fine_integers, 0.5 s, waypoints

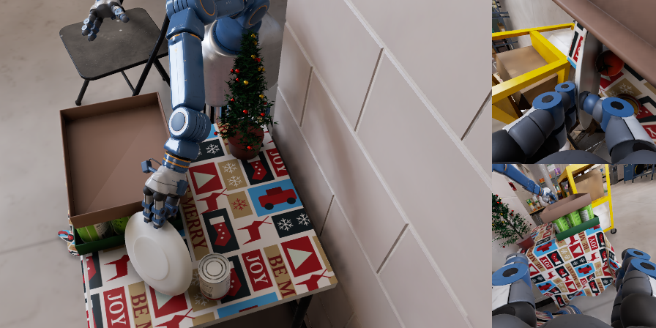R 399 -104 152, 34 92 -18, 83 -38 -40, 115, tips 0 -72 116, 15 70 117, -15 70 117. L 556 687 199, 63 41 -66, -66 -17 -73, 0, tips 0 15 114, 15 -4 118, -15 -4 118. Camera 677 1231 1081, -33 -52 -79, -86 50 3
39948,-10396,15188,-17372,-7395,-10730,11460,0,-7163,11576,1526,7044,11744,-1526,7044,11744,55649,68670,19901,-19092,13306,-3930,0,0,1501,11383,1533,-389,11763,-1507,-441,11794

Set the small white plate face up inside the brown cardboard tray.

39945,-10390,15191,-17372,-7397,-10734,11460,0,-7162,11576,1526,7043,11744,-1525,7043,11744,53712,69864,20051,-18524,14394,-4159,0,0,-246,9972,1406,624,11214,-1477,573,11138
